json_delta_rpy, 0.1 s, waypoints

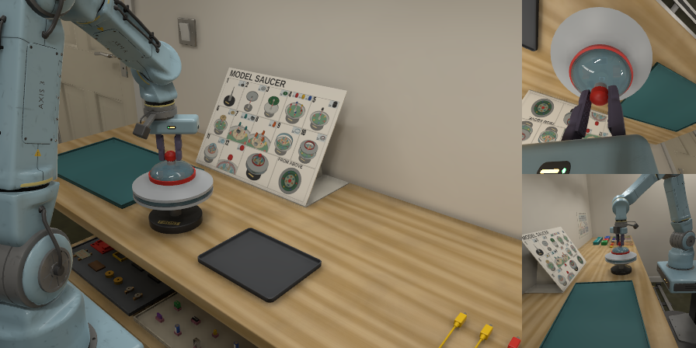R 435 147 168, 1 0 -100, -67 75 0, 25. Base. Camera -133 -666 552, 67 62 -41, 68 -74 0

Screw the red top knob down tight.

{"arm": {"position": {"x": 3.3, "y": 1.9, "z": -3.0}, "rotation": {"roll": 0.0, "pitch": 0.0, "yaw": -15.4}, "grip": 0.00}, "base": {"forward": 0.0, "left": 0.3, "turn_left": 0.0}}
